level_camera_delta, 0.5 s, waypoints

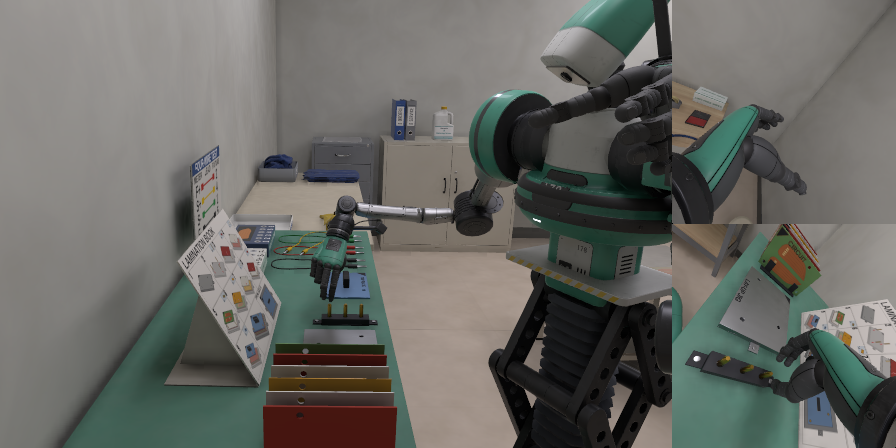R -6 541 1331, -15 99 -3, -22 -6 -97, 28, tips 15 25 124, 24 67 126, 6 68 125, -10 40 66, -21 39 60. L 206 38 484, -93 29 -24, -22 8 97, 96, tips 15 12 123, 21 -106 124, 4 -106 125, -13 -107 122, -28 -104 102. Base. Camera 623, 0 26 96, 100 -2 0

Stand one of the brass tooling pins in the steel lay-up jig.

R500512500500500500499t500501500i500500499m500499500r500501500l500500501 L500500500 B500500500
